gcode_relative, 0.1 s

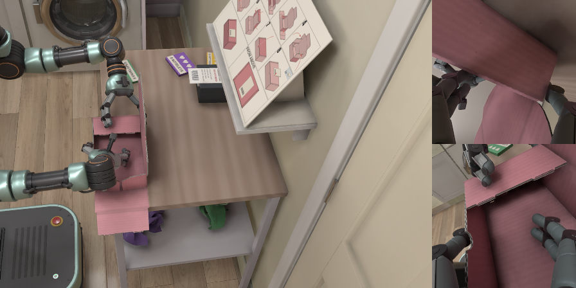R 381 -14 838, 6 80 -59, 93 -26 -26, 82, tips 0 -50 146, 12 49 147, -12 49 146. L 444 66 871, 9 -87 -48, 89 28 -36, 104, tips 0 62 145, 12 -59 147, -12 -60 147. Base. Camera 421 -941 1967, 20 62 -76, 98 -19 10

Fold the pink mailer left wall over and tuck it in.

T1 G91 G1 X0.0 Y0.0 Z0.0 A0.0 B0.0 C0.0 S86.5
T2 G91 G1 X0.0 Y0.0 Z0.0 A0.0 B0.0 C0.0 S101.3
T2 M100 (thumb) 0.0 -1.0 0.5
